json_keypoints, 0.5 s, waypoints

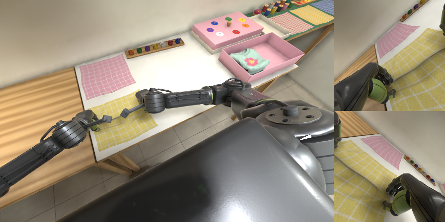R 430 -88 16, 7 2 -100, 100 1 7, 23, tips 15 26 124, 21 65 125, 4 63 125, -12 63 122, -28 65 109. L 438 137 16, 6 1 -100, -100 3 -6, 18, tips 15 -28 125, 21 -60 125, 4 -61 125, -13 -63 122, -28 -65 109. Base. Head -27 60. Camera 79 -30 570, 44 -23 -87, -46 -89 0
{"right": {"points": [422.0, -89.9, 135.9, 409.0, -88.2, 14.7, 451.7, -87.8, 17.7], "thumb": [15.1, 26.3, 124.1], "index": [20.7, 64.9, 125.1], "middle": [4.1, 63.3, 125.5], "ring": [-12.4, 63.1, 121.8], "little": [-27.9, 65.0, 109.2]}, "left": {"points": [430.8, 135.8, 136.1, 418.8, 137.3, 15.2, 456.6, 136.1, 17.4], "thumb": [14.7, -27.7, 124.6], "index": [20.8, -60.1, 125.3], "middle": [4.2, -61.0, 125.2], "ring": [-12.7, -62.6, 121.8], "little": [-27.9, -65.1, 109.2]}, "base": [0.0, 0.0, 0.000], "head": [-0.479, 1.052]}

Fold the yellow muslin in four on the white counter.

{"right": {"points": [422.1, -90.3, 132.4, 417.1, -88.8, 11.8, 444.3, -88.6, 13.7], "thumb": [15.1, 33.5, 124.0], "index": [20.6, 57.1, 125.2], "middle": [4.1, 52.5, 125.1], "ring": [-12.4, 52.8, 121.8], "little": [-28.0, 55.1, 109.3]}, "left": {"points": [431.0, 135.8, 132.0, 428.2, 137.2, 11.6, 448.3, 136.6, 12.8], "thumb": [14.9, -36.8, 124.6], "index": [20.8, -50.4, 125.5], "middle": [4.3, -51.5, 125.3], "ring": [-12.7, -52.6, 121.8], "little": [-27.1, -55.1, 109.2]}, "base": [0.0, 0.1, 0.000]}
